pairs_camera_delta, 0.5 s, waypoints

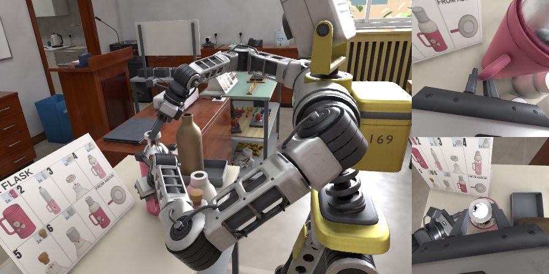R -166 -15 993, -52 79 33, -2 -39 92, 50. L -173 185 975, -30 54 79, 82 -27 50, 14. Base. Camera 1441, -6 -91 -40

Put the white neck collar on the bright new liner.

R: position x=+0 y=+0 z=+0 rotation rx=-0.1 ry=+0.0 rz=+0.0 grip=+23 | L: position x=+0 y=+0 z=+0 rotation rx=+0.0 ry=+0.0 rz=+0.0 grip=-13
